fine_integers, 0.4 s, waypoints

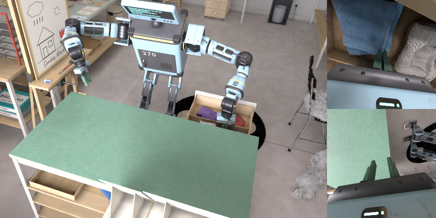R 481 -333 941, 1 27 -96, -100 3 0, 32. L 395 544 712, 1 4 -100, 8 -100 -4, 3. Base. Camera 1891 516 2019, -76 -19 -63, -27 96 4
48076,-33310,94095,-20477,21005,2812,3181,39507,54396,71196,-31006,-1296,-193,265,0,0,0

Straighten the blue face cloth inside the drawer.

48075,-33312,94095,-20475,21004,2812,3181,39510,53974,71039,-30865,-1493,-63,0,7,0,0
